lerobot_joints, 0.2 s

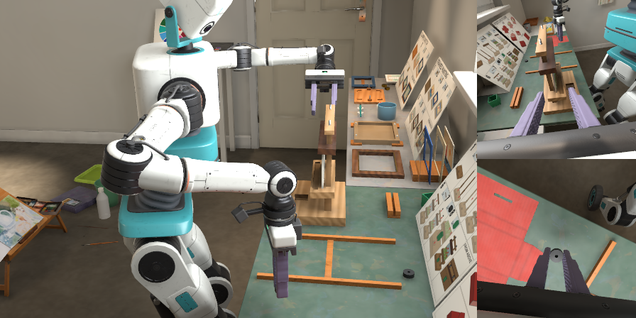R joints 92 114 -109 126 -101 76 -166, 233 -484 68, 1 0 -100, 1 100 0, 26. L joints 77 50 -75 65 140 -92 90, 496 196 237, -24 -83 -50, -96 27 0, 50. Torso joints 345. Base. Camera 62 -1485 796, 8 92 -38, 99 -11 -4
{"right_j1.pos": 91.7, "right_j2.pos": 113.6, "right_j3.pos": -108.7, "right_j4.pos": 125.8, "right_j5.pos": -101.0, "right_j6.pos": 76.2, "right_j7.pos": -166.0, "right_grip.pos": 20, "left_j1.pos": 76.7, "left_j2.pos": 49.6, "left_j3.pos": -74.7, "left_j4.pos": 64.8, "left_j5.pos": 140.2, "left_j6.pos": -92.0, "left_j7.pos": 89.8, "left_grip.pos": 39, "t1.pos": 344.9, "forward.pos": 0.0, "left.pos": 0.0, "turn_left.pos": 0.0}

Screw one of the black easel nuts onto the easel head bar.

{"right_j1.pos": 93.1, "right_j2.pos": 114.0, "right_j3.pos": -108.1, "right_j4.pos": 126.1, "right_j5.pos": -100.3, "right_j6.pos": 78.2, "right_j7.pos": -166.2, "right_grip.pos": 0, "left_j1.pos": 76.8, "left_j2.pos": 49.6, "left_j3.pos": -74.7, "left_j4.pos": 64.9, "left_j5.pos": 140.2, "left_j6.pos": -92.0, "left_j7.pos": 89.9, "left_grip.pos": 39, "t1.pos": 344.0, "forward.pos": 0.0, "left.pos": 0.0, "turn_left.pos": 0.0}
